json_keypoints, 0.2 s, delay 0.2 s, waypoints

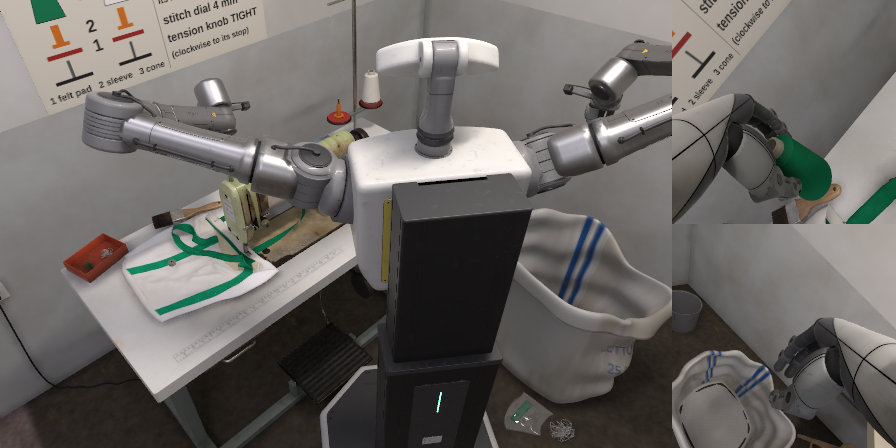R 400 -535 1032, 0 0 -100, 78 -62 0, 25, tips 15 30 134, 26 71 135, 7 72 135, -11 43 71. L 580 495 1003, 4 12 -99, -94 -33 -8, 49, tips 13 -16 134, 26 -82 135, 7 -82 135, -11 -46 60. Base. Camera -714 240 1776, 75 -5 -66, -10 -99 -4
{"right": {"points": [399.7, -535.6, 1152.0, 382.2, -521.4, 1032.0, 417.4, -549.5, 1032.0], "thumb": [15.3, 30.3, 133.6], "index": [26.1, 71.1, 134.9], "middle": [6.5, 72.1, 135.2], "ring": [-10.7, 43.4, 71.3]}, "left": {"points": [574.9, 480.6, 1122.2, 547.0, 483.4, 1000.5, 612.2, 505.9, 1005.7], "thumb": [13.0, -16.4, 134.0], "index": [25.7, -81.5, 135.3], "middle": [6.7, -81.9, 135.4], "ring": [-10.7, -46.2, 60.0]}, "base": [0.0, 0.0, 0.000]}

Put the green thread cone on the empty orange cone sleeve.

{"right": {"points": [399.4, -535.7, 1151.7, 381.7, -521.5, 1031.7, 416.9, -549.7, 1031.7], "thumb": [15.3, 29.5, 133.6], "middle": [6.5, 72.5, 135.2], "ring": [-10.7, 43.4, 71.4]}, "left": {"points": [654.3, 396.1, 1146.7, 636.8, 399.5, 1024.9, 689.6, 414.4, 1030.2], "thumb": [12.0, -31.4, 132.0], "index": [25.4, -73.7, 133.6], "middle": [6.5, -74.0, 133.3], "ring": [-10.7, -45.1, 61.1]}, "base": [0.2, 0.0, 0.000]}
